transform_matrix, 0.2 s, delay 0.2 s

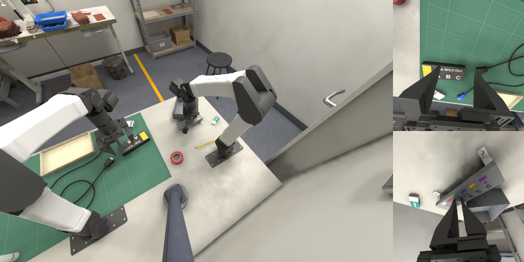R 296 -246 52, 31 -23 -92, 55 84 -2, 12. L 268 102 111, -5 3 -100, -7 100 3, 75. Camera -100 -36 632, 46 -28 -84, -52 -86 0
right matrix: -0.778 0.548 0.306 0.296 0.499 0.836 -0.227 -0.246 -0.381 -0.024 -0.924 0.052; gripper: 0.012
left matrix: -0.996 -0.072 -0.047 0.268 -0.073 0.997 0.030 0.102 0.044 0.033 -0.998 0.111; gripper: 0.075

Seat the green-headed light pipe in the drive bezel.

right matrix: -0.803 0.542 0.250 0.298 0.507 0.840 -0.192 -0.246 -0.314 -0.027 -0.949 0.083; gripper: 0.036
left matrix: -0.996 -0.072 -0.048 0.268 -0.073 0.997 0.031 0.102 0.045 0.034 -0.998 0.111
